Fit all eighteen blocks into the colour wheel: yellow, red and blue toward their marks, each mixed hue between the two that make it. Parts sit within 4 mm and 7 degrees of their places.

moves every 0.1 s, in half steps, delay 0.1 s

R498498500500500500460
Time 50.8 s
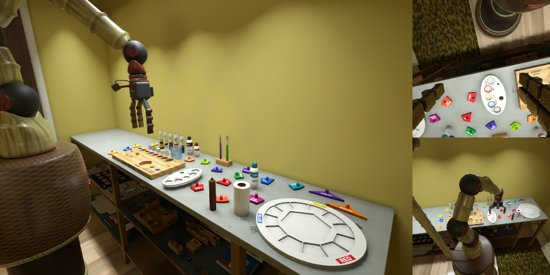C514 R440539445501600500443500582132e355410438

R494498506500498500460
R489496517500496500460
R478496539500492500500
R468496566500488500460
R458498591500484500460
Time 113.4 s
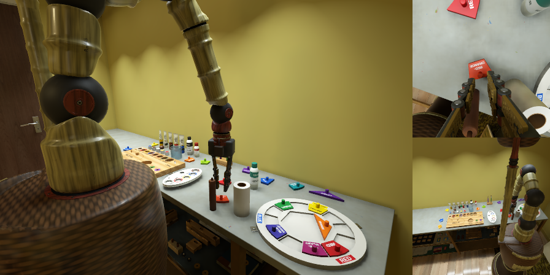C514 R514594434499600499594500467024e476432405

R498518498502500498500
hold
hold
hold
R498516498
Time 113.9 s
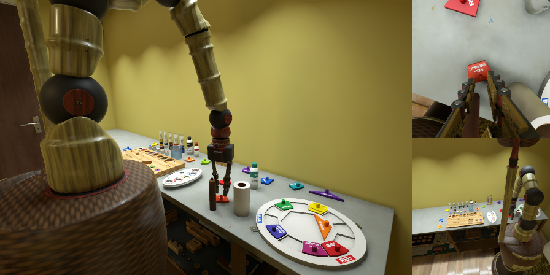C514 R514597434500600500594500467024e478435407

R496530500502500500500
R496536500
R500530498502500500476
R500518496
hold
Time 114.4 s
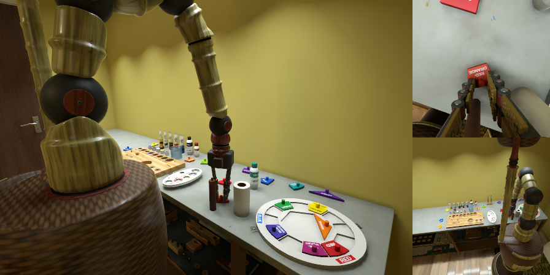C514 R514604434500600500594500467024e481439409

hold
R498502498
hold
hold
hold
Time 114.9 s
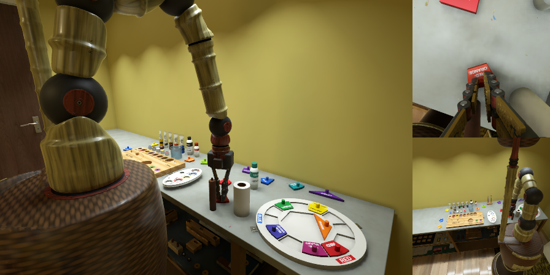C514 R513604434500600501594500467010e481440409

R500498498
R500484498
R500462498
R500434498
R500414496
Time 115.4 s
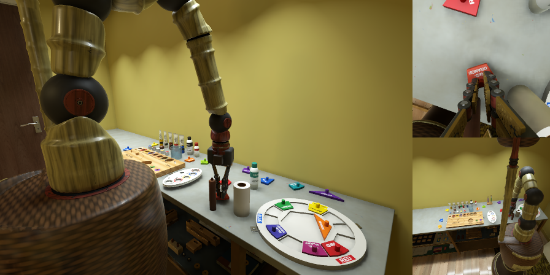C514 R514599434500600501594500467009e479437408

R504404496
R509404491498496502500
R529412478498492502500
R552424463498486500500
R577452441500478500500
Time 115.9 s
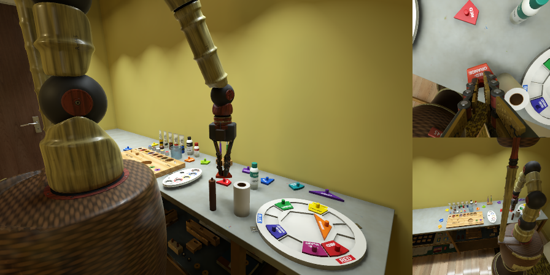C514 R517575432500600501596500471009e468422398

R596478426500472500500
R607496417500468502500
R611502417498468500500
R613502417498468498500
R611502415498466496500
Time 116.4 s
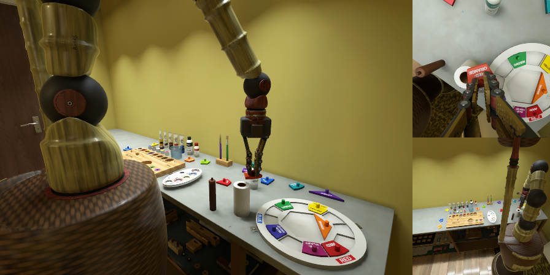C514 R542570413499600501600501496009e477422389

R611502415500466498500
R611504415500466498500
R611514415498468498500
R611528415498468498500
R611556415500466498500
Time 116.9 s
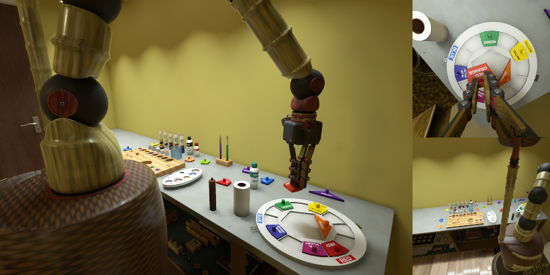C514 R571571392499600500597501525009e494430380

R609582417500466498500
R596600426500472496500
R576600439500478496500
R550580459500484496500
R527556476498490496500
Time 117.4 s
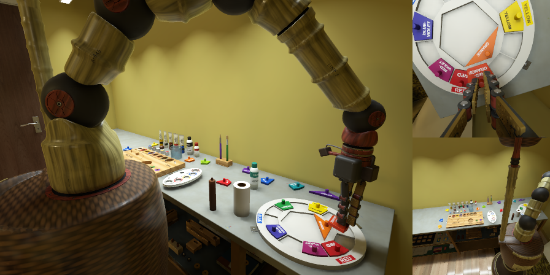C514 R595592373498600501588501547009e515452371

R509530491
hold
R498502502
hold
hold
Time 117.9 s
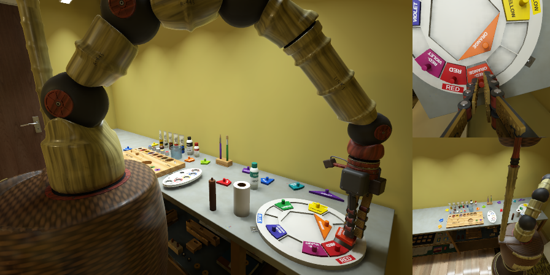C514 R597597371500600500587500550009e519458370

hold
R498500500
R496500502
hold
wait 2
R498506498
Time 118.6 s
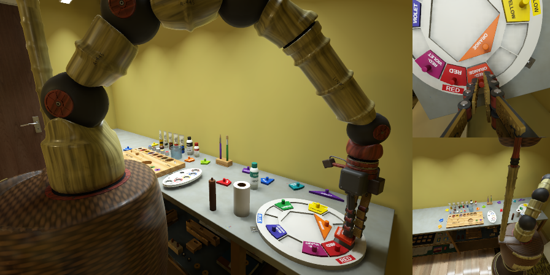C514 R597597372500600500587500550009e519458370

R496512496502502500500
R496518496
R496518498500502498500
R498516498
R498512500
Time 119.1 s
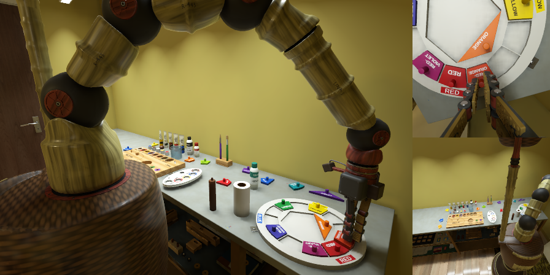C514 R597600372500600500587500549009e520460370

R498506500
hold
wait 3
R498502498500500500510
R498502498500500500506
hold
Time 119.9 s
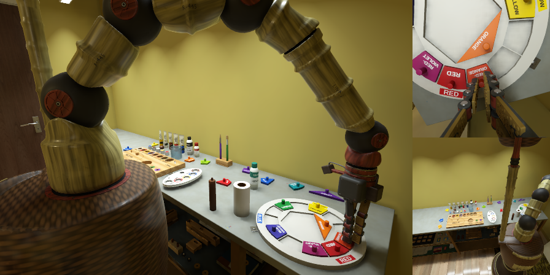C514 R597601372501600500587500549009e520461370

hold
hold
hold
R498492502500500500509
R498476502500498500500
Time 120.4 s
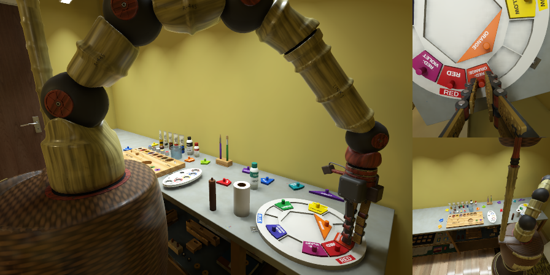C514 R597601371501600500587500549015e520461370

R499458514500492500500
R498444532500480500500
R500448562500466500500
R500470590500450500500
R499494612500438502500
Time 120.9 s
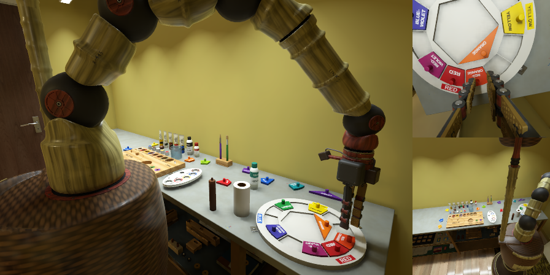C514 R597591378501600500580499560024e517454374

R500502622500430502500
R500502626500428500500
R500500626502426500500
R498500626502426500500
R502500626502428500500
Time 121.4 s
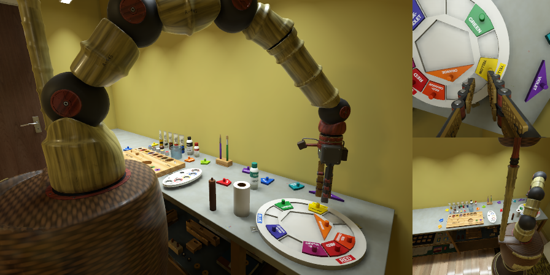C514 R597590409500600499531501595024e517457390

R502502626502428500500
R502502626502428502500
R501506618502432500500
R500518604502438500500
R499528578502452500500
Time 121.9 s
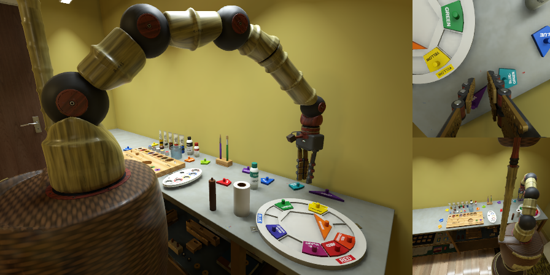C514 R598590439500600499474501597024e517465408

R499536550502468500500
R501530524502484500500
R500518508
Re500524502
R498498496502500498500
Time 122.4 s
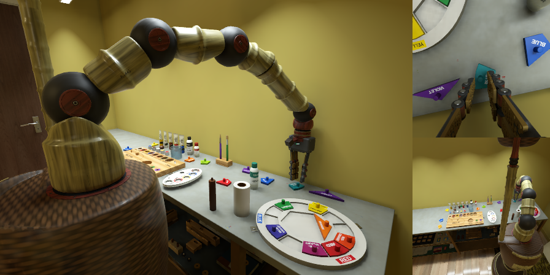C514 R598597455499600499445500583024e518474415

hold
hold
R502516496
R504526494
R500534494
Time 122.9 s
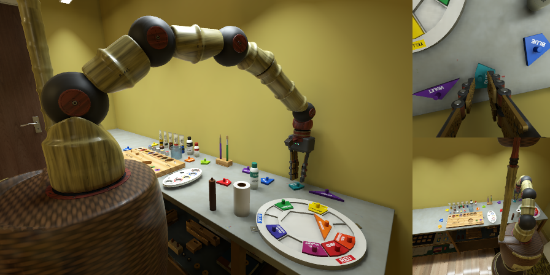C514 R599597455500600500445500583024e518474415

R500526496502500500476
R498518496
hold
hold
R498500498
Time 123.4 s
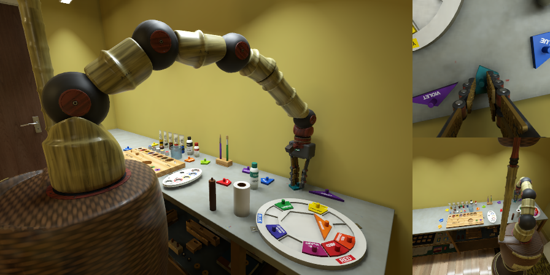C514 R599603455500600500445500583018e519478415

R498500498
hold
hold
R500498496
R496482494500506500500
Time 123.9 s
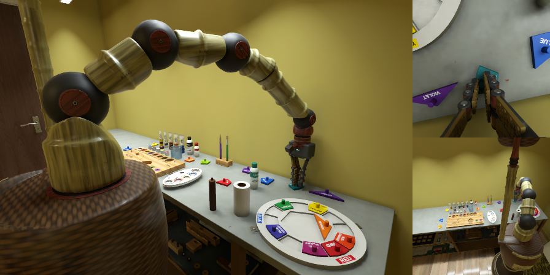C514 R599603455500600500445500583009e519478415

R491462491500514500500
R483438481500532500500
R470428468500552500500
R459444456500574500500
R451472449498590502500
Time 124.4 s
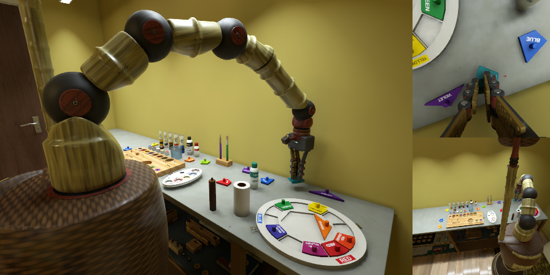C514 R596592452501600501464500593009e515466412

R449496445498598502500
R449500445500600502500
R446502443500600502500
R446500443500600500500
R446500443498600500500
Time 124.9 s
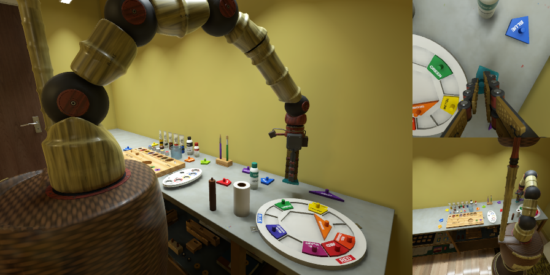C514 R582589439500600501546499589009e508453405

R447500445498600500500
R447500445500600502500
R447500445500600502500
R446500443500602500500
R447502445498600500500
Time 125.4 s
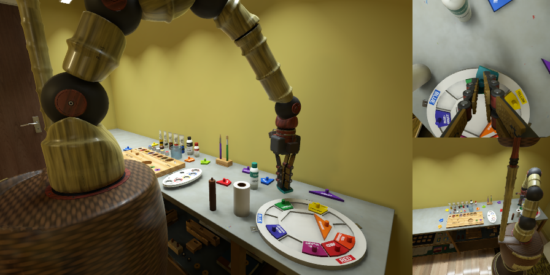C514 R569588425500600501598500520009e501444398

R451512451498592500500
R459526456500578502500
R470538468500556502500
R481540479500536500500
R489528489498518500500
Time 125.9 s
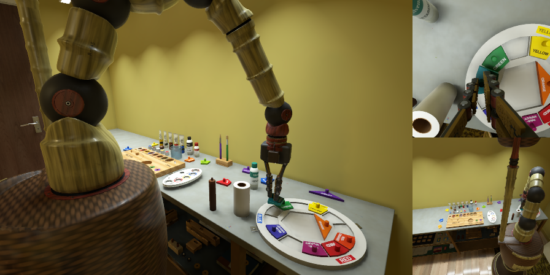C514 R557593414500600501586500449009e498441393

hold
hold
hold
hold
hold
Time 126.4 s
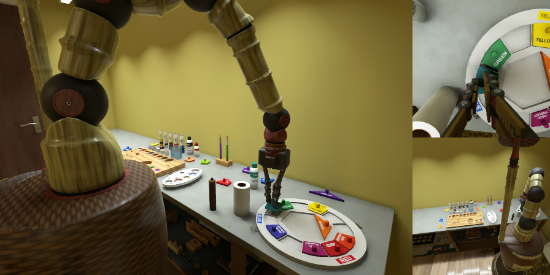C514 R556596413500600500582500442009e499443393

R502502496
hold
hold
R500502496
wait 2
R500510496
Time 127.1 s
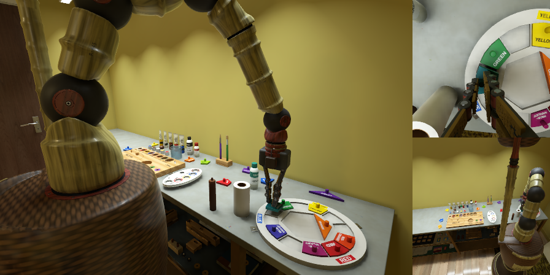C514 R557596412500600500582500442009e499443393

R500520496
R500526496
R500522496
R500516498
R500512496
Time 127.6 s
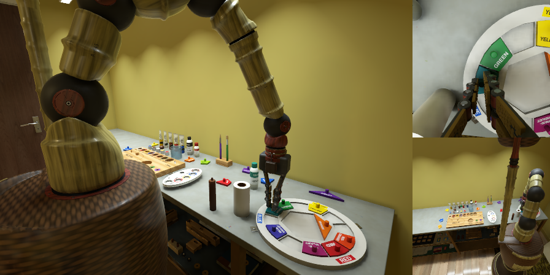C514 R557600412499600500582500442009e501446394

R500508496
hold
hold
R500504498500500500510
R500504498500500500506
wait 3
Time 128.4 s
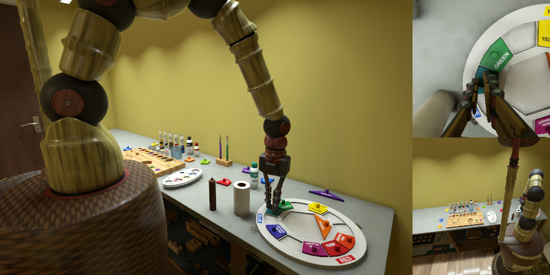C514 R557602412500600500582500442010e502447394

hold
R498492498500500500509
R498476500
R493452510502494500500
R484428529502482500500
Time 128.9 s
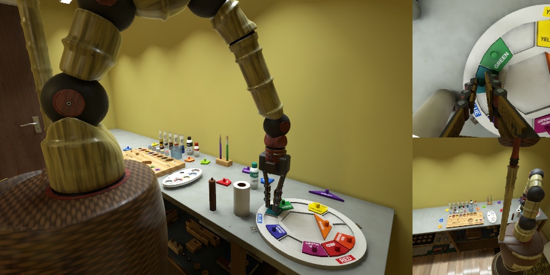C514 R557601412500600499582500442015e501445394

R471410556500468500500
R461406585500454500500
R450412605500444502500
R447422613500438502500
R445442618500436502500
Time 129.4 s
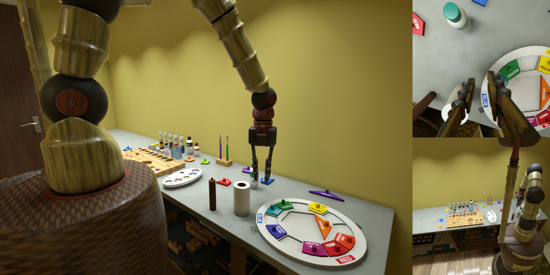C514 R549578429501600500595499470025e487431398

R445468618500436502500
R443492618500434502500
R443502618502434502500
R443502620502434502500
R443502620502436502500
